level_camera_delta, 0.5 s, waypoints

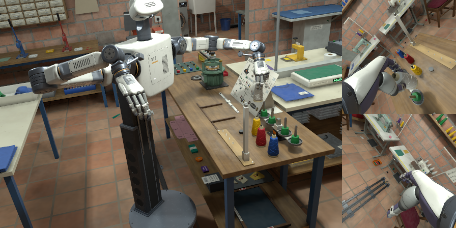R -170 500 1084, 0 100 0, 59 0 -81, 96, tips 15 -12 123, 21 106 124, 4 106 125, -13 107 122, -28 104 102. L 431 706 1711, 1 100 0, 3 0 100, 32, tips 15 -23 124, 23 -69 125, 7 -70 125, -10 -42 56, -22 -41 51. Base. Camera 976, -4 44 90, 100 10 0

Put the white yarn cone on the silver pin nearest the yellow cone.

R500500500t500500500 L562499449499500498485t502471491i498514496m500515495r499500500l501501501 B500500500
